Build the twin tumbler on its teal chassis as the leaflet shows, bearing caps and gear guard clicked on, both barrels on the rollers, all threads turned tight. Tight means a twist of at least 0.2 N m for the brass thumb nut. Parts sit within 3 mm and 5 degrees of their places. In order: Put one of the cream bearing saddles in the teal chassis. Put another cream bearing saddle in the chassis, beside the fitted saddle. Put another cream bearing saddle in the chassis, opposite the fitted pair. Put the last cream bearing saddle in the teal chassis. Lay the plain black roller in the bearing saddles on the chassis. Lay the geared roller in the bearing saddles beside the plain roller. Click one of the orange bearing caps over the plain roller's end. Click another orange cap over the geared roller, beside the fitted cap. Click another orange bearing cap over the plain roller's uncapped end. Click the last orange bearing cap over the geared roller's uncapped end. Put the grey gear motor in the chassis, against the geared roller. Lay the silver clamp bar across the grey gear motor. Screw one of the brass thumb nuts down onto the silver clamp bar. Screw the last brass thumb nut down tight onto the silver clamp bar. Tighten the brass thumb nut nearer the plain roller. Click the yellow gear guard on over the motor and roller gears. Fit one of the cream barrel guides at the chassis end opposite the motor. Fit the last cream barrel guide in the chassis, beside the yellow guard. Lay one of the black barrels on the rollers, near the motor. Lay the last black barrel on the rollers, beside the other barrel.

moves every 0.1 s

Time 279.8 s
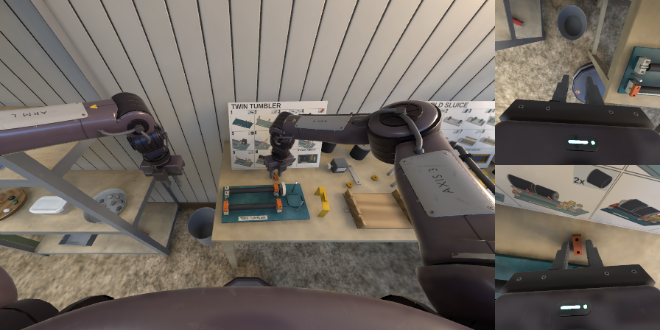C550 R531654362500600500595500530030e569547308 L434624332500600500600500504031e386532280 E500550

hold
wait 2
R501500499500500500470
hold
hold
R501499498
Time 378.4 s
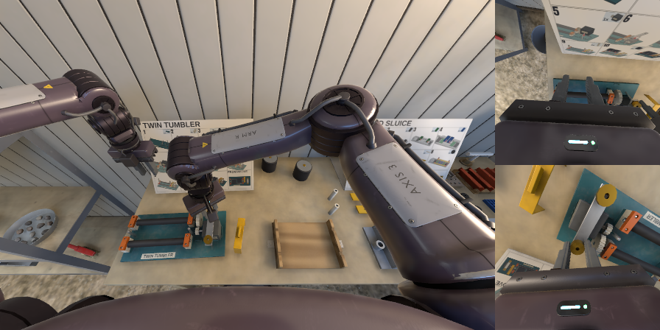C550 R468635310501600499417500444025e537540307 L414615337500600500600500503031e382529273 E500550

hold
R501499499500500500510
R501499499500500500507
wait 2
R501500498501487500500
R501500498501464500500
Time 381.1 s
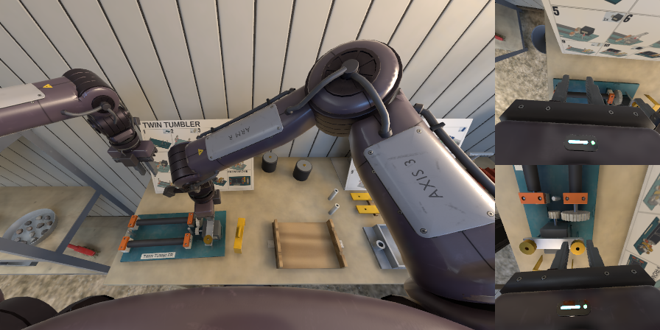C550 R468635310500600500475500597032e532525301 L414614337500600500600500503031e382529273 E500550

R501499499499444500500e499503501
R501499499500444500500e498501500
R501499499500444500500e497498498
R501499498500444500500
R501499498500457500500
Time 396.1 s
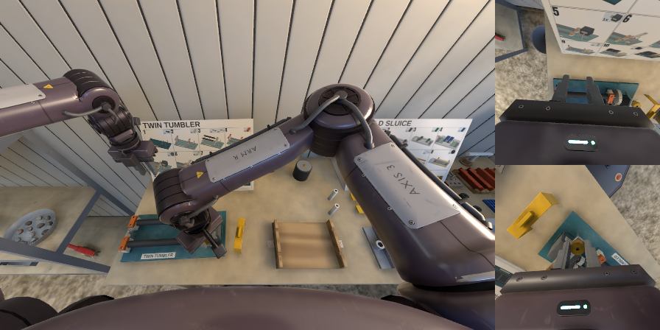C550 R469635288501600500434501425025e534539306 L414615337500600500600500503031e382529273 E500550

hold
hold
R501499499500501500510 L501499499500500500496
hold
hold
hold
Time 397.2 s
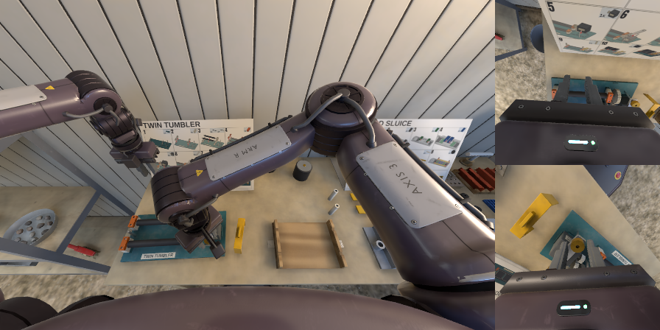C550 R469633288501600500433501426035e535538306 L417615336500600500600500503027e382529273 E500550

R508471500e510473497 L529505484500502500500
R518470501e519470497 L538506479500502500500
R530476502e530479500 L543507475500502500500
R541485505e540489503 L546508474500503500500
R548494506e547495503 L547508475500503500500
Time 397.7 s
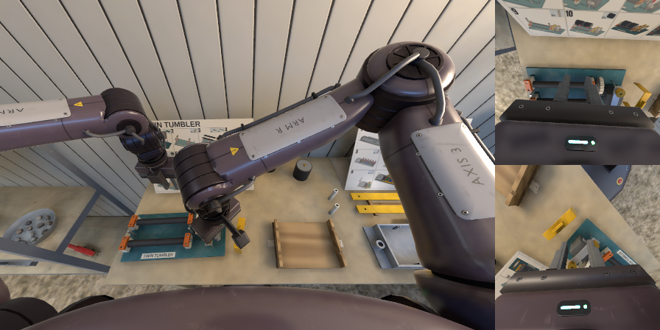C550 R484620290500600501433501426035e549526306 L439619324500600500600500498027e385529277 E500550

R552499506e550497500 L546508475500502500500
R552500506e552497496 L545508474500502499500
R552500506500500500500 L546508474500503499500
R552500506 L545508474500503500500e529497526
R552499506 L546508474500503500500e533497527
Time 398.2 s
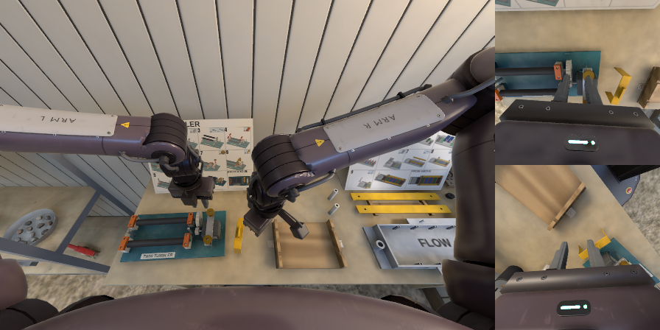C550 R513620294500600500433500426035e578526302 L464624310500600500600500493027e397527289 E500550

R552499506e550494475 L546508474500503500500e536501527
R552500507e548491469 L544509475500502500500e539503525
R552499507e547498466 L541508476500502499500e540504521
R550499506e545507465 L537506479500502499500
R546500505e539511465 L529505483500502500500
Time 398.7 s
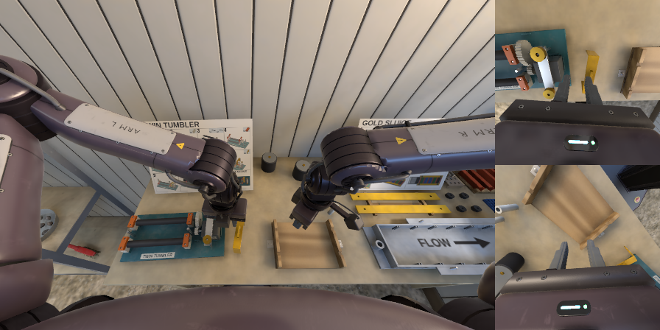C550 R541621298499600500433500426035e606525284 L486629298500600500599500489027e417528302 E500550

R540502505e531512469 L520504488
R531505504 L512502492500501499500
R520507502 L506501495
R509507501500500499500
R503505500
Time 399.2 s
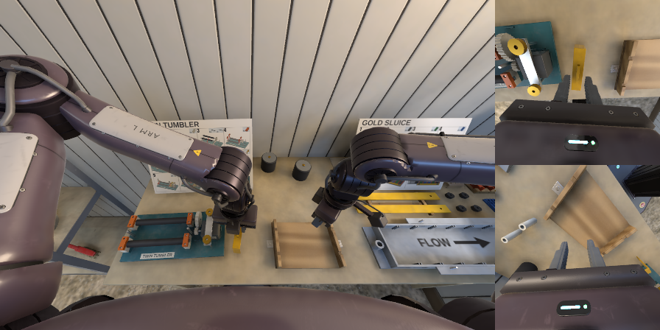C550 R553624300500600500433500426035e617531272 L491630295500600500599500488027e425529305 E500550

hold
L499499499
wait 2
R499500499
hold
L497500500
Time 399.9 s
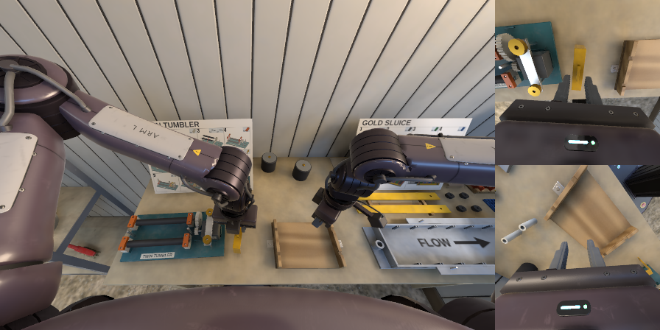C550 R554624300500600500433500426035e617532272 L491630295501600500599500488027e425529305 E500550

hold
hold
hold
L500505499
L501511499
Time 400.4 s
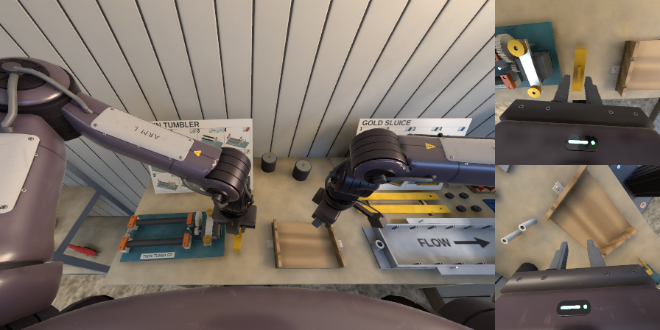C550 R554624300500600500433500426035e617532272 L491632295500600500599500488027e425530305 E500550

L501515499
L500517499
R499499499 L499514499500500500500
L499509498
L499504499
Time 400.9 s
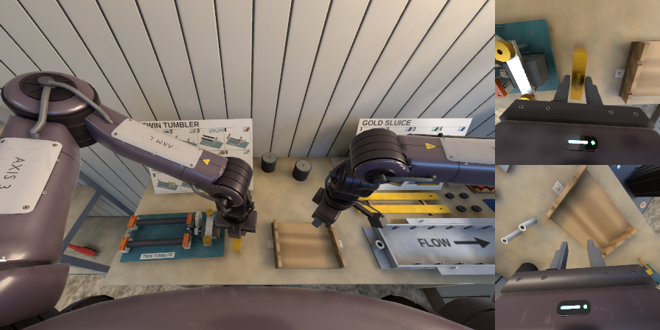C550 R554624300500600500433500426035e617532272 L491639295500600500599500488027e427535307 E500550

L499501499
L499500499500500500500
hold
L499499499500500500474
hold
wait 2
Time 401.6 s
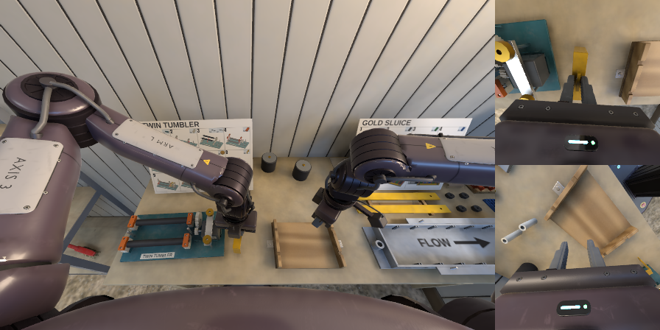C550 R554624300500600500433500426035e617532272 L491639295500600500599500488006e427535307 E500550

hold
hold
L499499499
L499494499
L499487499
L499476499
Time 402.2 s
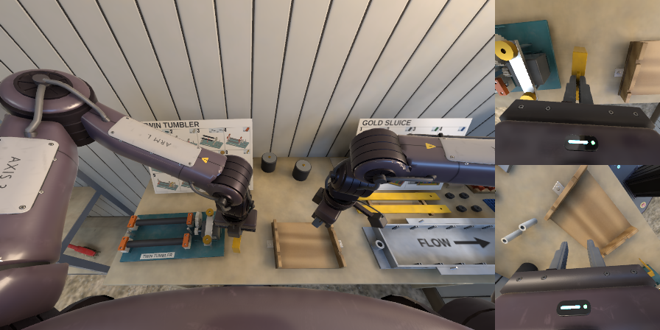C550 R554624300500600500433500426035e617532272 L491636295500600500599500488005e426534306 E500550

L499467499
L499462499
L497461499e490474488
L489464501500499500500e486468482
L480469504500497500500e477473479
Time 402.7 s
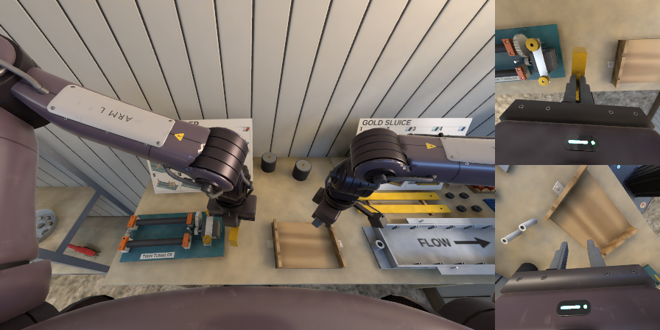C550 R554624300500600500433500426035e617531272 L489616296500600500599500488005e420520300 E500550

L468479507500496500500e467487479
L458489510499495500500
L453496511499494500500
L452500512500493501500e463502474
L456506510501494501500e470499474
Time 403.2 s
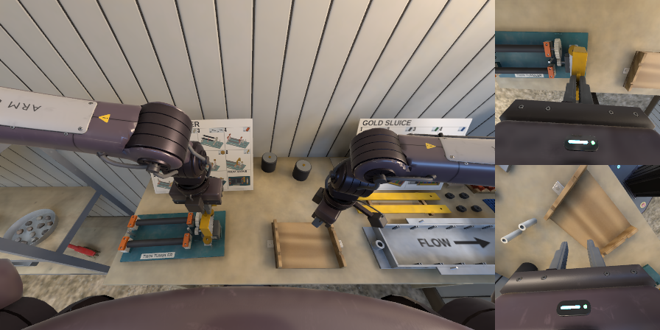C550 R554624300500600500433500426035e618532272 L467611301500600499600500499005e399518286 E500550

L464513508501495500500e477507481
L475523506500496500500e486515494
L485530504e493520504
L493530502e498519509
L498525500
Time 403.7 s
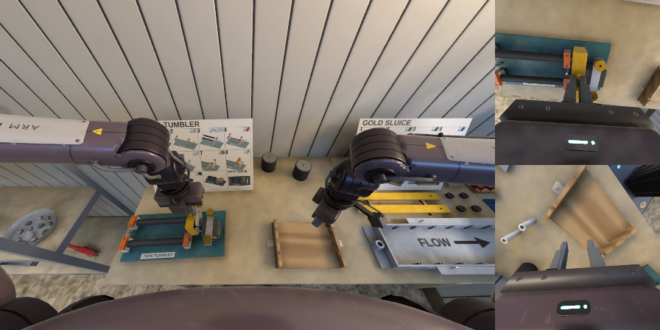C550 R554624300500600500433500426035e617532272 L455624305500600499600500505005e390526283 E500550

L500517498
L500510498
hold
hold
L500499499
hold
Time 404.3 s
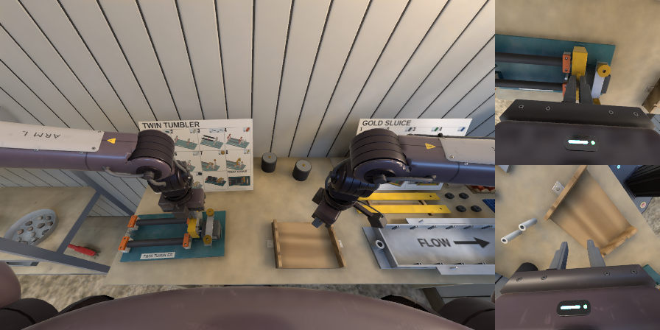C550 R554624300500600500433500426035e617532272 L455629305500600500600500505005e391528285 E500550

hold
hold
hold
L501500498
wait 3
L499503500498499500500
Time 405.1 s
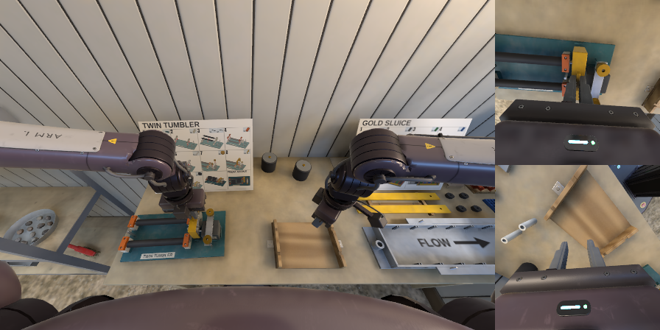C550 R554624300500600500433500426035e617532272 L455630305500600499600500505005e391528285 E500550

L499508501495499500500
L499509502495500500500
L500507502496500500500
L500506500
L500505499
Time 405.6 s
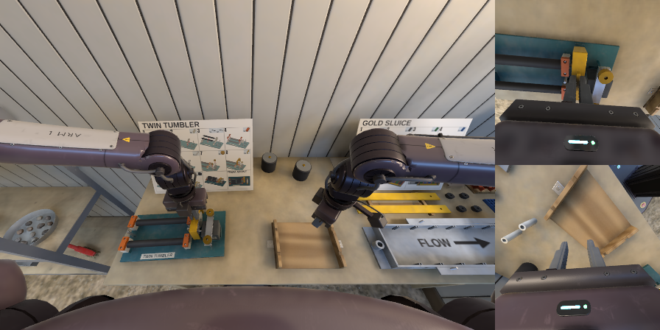C550 R554624300500600500433500426035e617532272 L455634306500600492600500505005e393531288 E500550

L500503500500500500500
L499501502
L499500502
L500500500501500500500
L500501499505500500500
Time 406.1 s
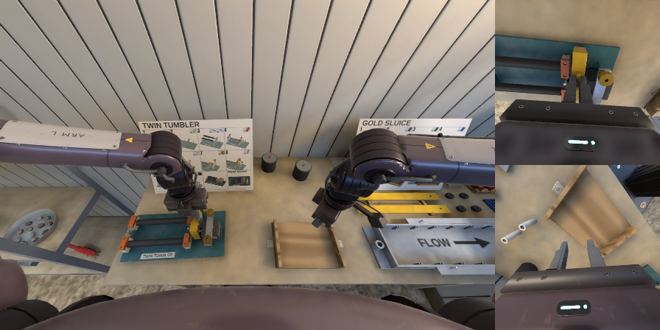C550 R554624300500600500433500426035e617532272 L455635306500600493600500505005e393531289 E500550

L500502497507500500500
L500504497506500500500
L500506497
L500506498
L500508498
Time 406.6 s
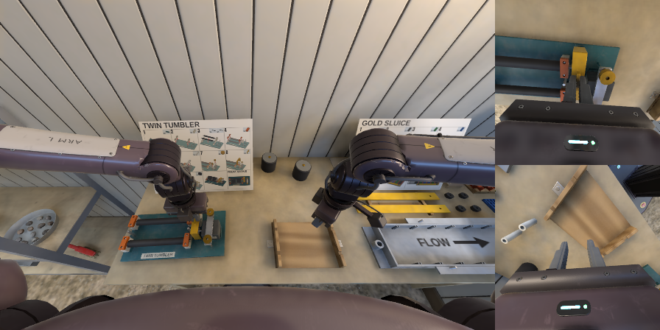C550 R554625300500600500433500426035e617532273 L455636306500600500600500505005e392532288 E500550

hold
Le500509502
L499502499
L499497499e497504498
L499496499e498503499
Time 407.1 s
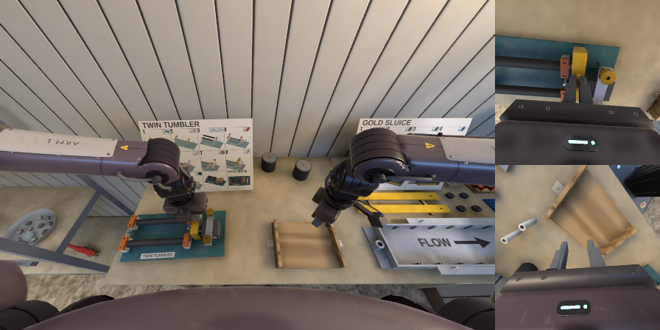C550 R554624300500600500433500426035e617531272 L455636305500600500600500505005e391533287 E500550

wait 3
L500498499
L500499499
L500500499
hold
hold
R500500499500500500496 L500500499500500500515
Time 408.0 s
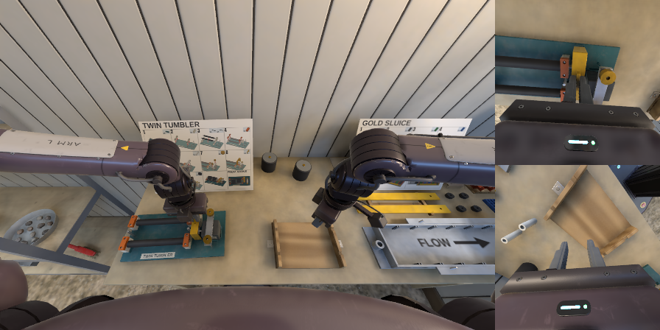C550 R554624300500600500433500426035e617532272 L455636305500600500600500505005e391534288 E500550

hold
R500499499
hold
hold
hold
R502500501500499500500 L499497499
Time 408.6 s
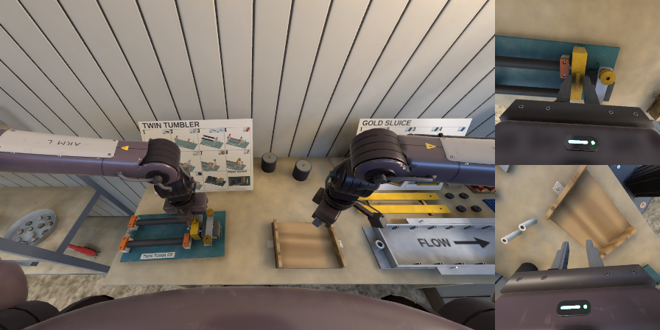C550 R554624300500600500433500426031e617532272 L455636305500600500600500505020e391534287 E500550

R506501506500498500500 L498492499
R514503515500497500500 L494485500
R523506525500495500500 L486480502
R530507532500493500500 L474481505
R534508537501491500500e500501499 L462486508
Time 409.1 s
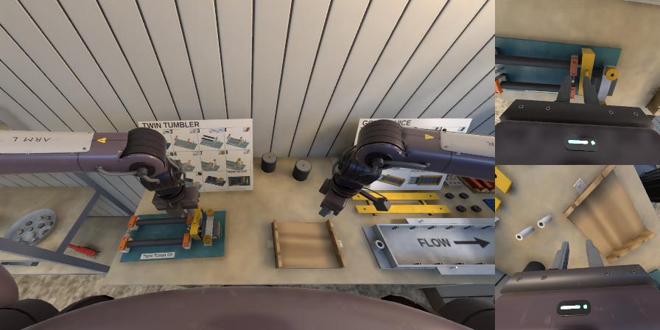C550 R564627311500600500439499420031e619534270 L448628307500600500600500505020e385532280 E500550

R535508538501491499500 L456491509
R534507537501492499500 L457494509
R530507532501493500500 L463496507
R525506527501494500500 L472497505e490504483
R519504519500495499500 L480497504501500500500e495500488
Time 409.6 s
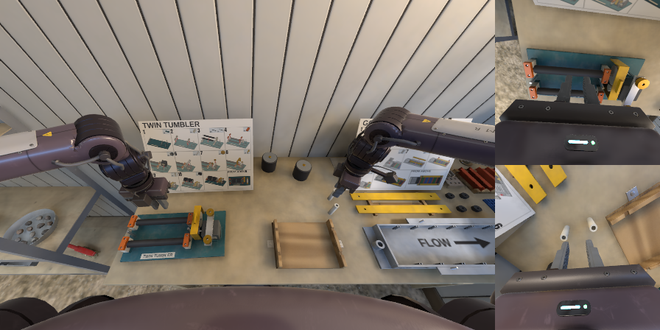C550 R582631330500600500452500412031e619535272 L427625311501600500600499505020e375536264 E500550

R512502512 L487498502e497500493
R505501506501499500500 L493499501e499501499
Re500504502
R501499499
hold
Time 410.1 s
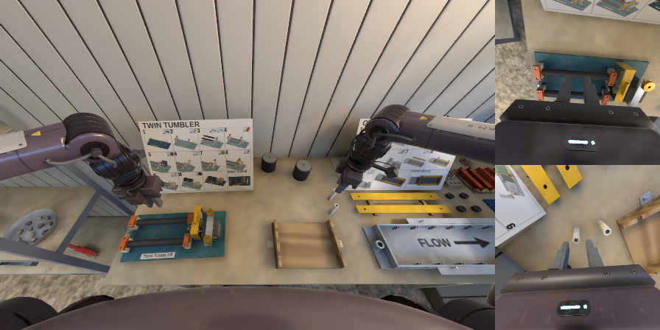C550 R585632334500600500454500411031e618536273 L424625312501600500600499505020e374537261 E500550

R500499499
hold
hold
R498500499
hold
hold
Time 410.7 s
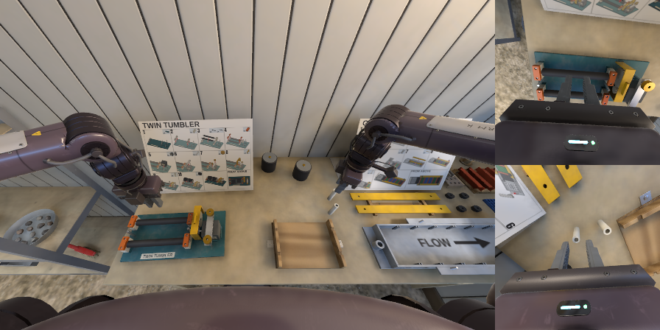C550 R584632334500600500454500411031e618536273 L424625312500600500600500505020e374537261 E500550

hold
R500505499
R501512500
R501517500
R501519500e498513507
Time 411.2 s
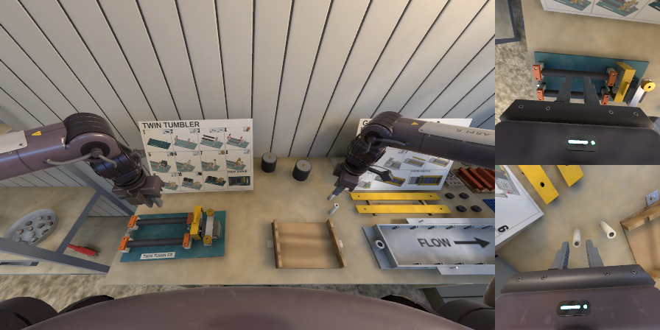C550 R584639335500600500455500411031e617537275 L424625312500600500600500505020e374537261 E500550

R501516500500500500500
R501510499
R500504499
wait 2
R500499499500500500470
hold
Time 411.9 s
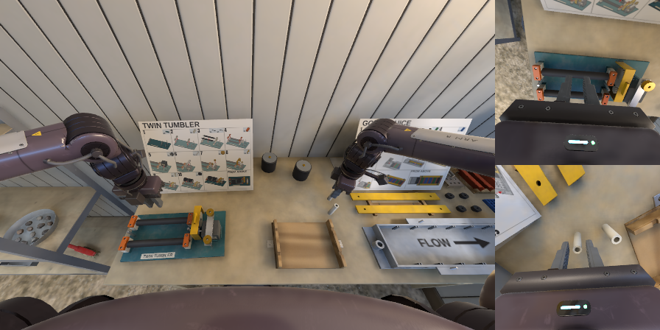C550 R585643335500600500454500411031e617541276 L424625312500600500600500505020e374537261 E500550

hold
hold
hold
hold
R499498499
R497494498500498500500
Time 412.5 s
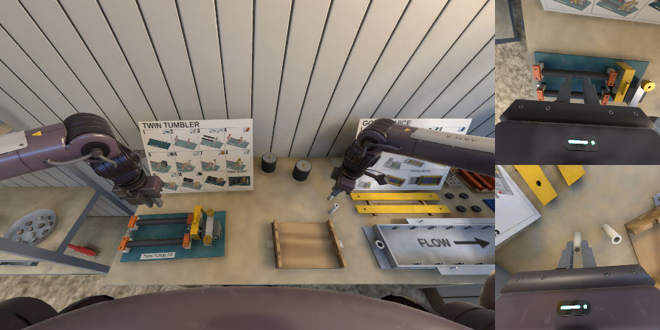C550 R585643335500600500454500411015e617541276 L424625312500600500600500505020e374537261 E500550

R492490498500496500500
R480487496500490500500
R467485493500484500500
R457485492500479500500
R451486491500475500500e481488520
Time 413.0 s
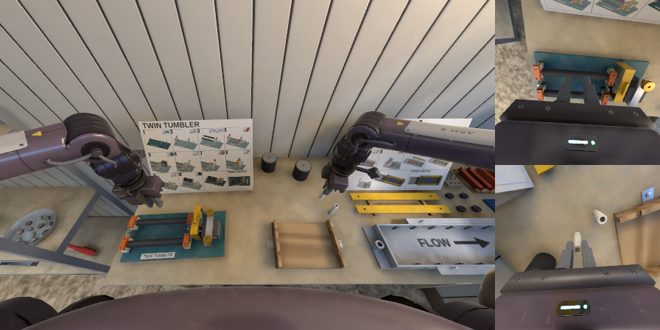C550 R571636332500600500477500403015e614538280 L424625312500600500600500505020e373537262 E500550

R449487491500474500500e478487522
R450488491500475500500e475489523
R449488490499475500500e472490524
R449488490500474500500e470490523
R450488490500474501500e468489521
